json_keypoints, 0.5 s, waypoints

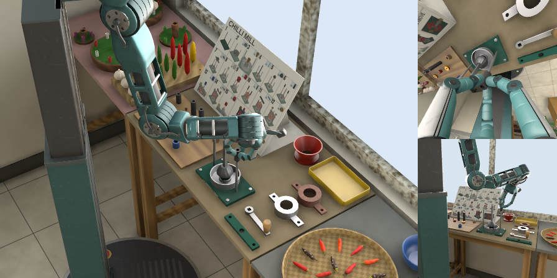R 369 -36 190, -16 28 -95, -59 -80 -13, 10, tips 0 -16 152, 5 3 151, -15 9 151. Base. Camera 38 -1448 1590, 12 72 -68, 99 -17 0
{"arm": {"points": [388.4, -69.2, 303.7, 377.7, -24.2, 192.0, 360.4, -47.8, 188.1], "thumb": [0.0, -15.9, 151.6], "index": [4.8, 2.7, 150.9], "middle": [-15.5, 8.9, 151.2]}, "base": [0.0, 0.0, 0.000]}

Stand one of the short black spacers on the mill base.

{"arm": {"points": [389.2, -82.7, 210.1, 375.2, -28.6, 103.4, 363.0, -43.8, 99.1], "thumb": [0.0, -7.5, 147.7], "index": [-1.2, -1.2, 147.9], "middle": [-4.0, 2.9, 145.7]}}
